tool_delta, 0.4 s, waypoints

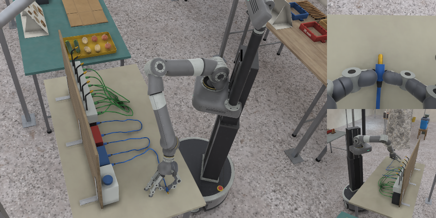R 162 1610 894, 1 85 -52, -96 -13 -24, 7, tips 0 -19 157, 30 96 176, 0 12 160, -30 106 172. Base. Camera 2454, 7 73 68, 100 -9 0

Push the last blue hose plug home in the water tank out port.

R502507492497502504493t500508495i500495501m500486492r500501500 B500500500
